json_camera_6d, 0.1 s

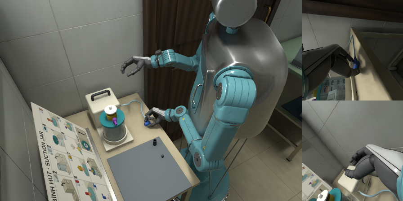R -122 -141 1041, -70 68 -25, -68 -52 51, 30, tips 15 24 124, 21 70 125, 4 70 126. L -19 123 1167, -68 66 34, 47 73 -49, 11, tips 15 -28 125, 15 -66 126, 6 -44 74. Base. Camera 1687, 1 -71 -70
{"right": {"position": [-0.122, -0.141, 1.041], "rotation": [-0.218, -0.525, -0.823, -0.685, -0.518, 0.512], "gripper": 0.030, "thumb": [0.015, 0.024, 0.124], "index": [0.021, 0.070, 0.125], "middle": [0.004, 0.070, 0.126]}, "left": {"position": [-0.019, 0.123, 1.167], "rotation": [0.566, 0.170, 0.807, 0.473, 0.734, -0.487], "gripper": 0.011, "thumb": [0.015, -0.028, 0.125], "index": [0.015, -0.066, 0.126], "middle": [0.006, -0.044, 0.074]}, "base": [0.000, 0.000, 0.000]}

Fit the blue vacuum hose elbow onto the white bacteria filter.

{"right": {"position": [-0.122, -0.141, 1.041], "rotation": [-0.218, -0.525, -0.823, -0.685, -0.518, 0.512], "gripper": 0.031, "thumb": [0.015, 0.025, 0.124], "index": [0.021, 0.070, 0.125], "middle": [0.004, 0.070, 0.126]}, "left": {"position": [-0.021, 0.125, 1.168], "rotation": [0.567, 0.171, 0.806, 0.472, 0.735, -0.487], "gripper": 0.004, "thumb": [0.015, -0.033, 0.125], "index": [0.015, -0.060, 0.126], "middle": [0.006, -0.043, 0.074]}, "base": [0.000, 0.000, 0.000]}
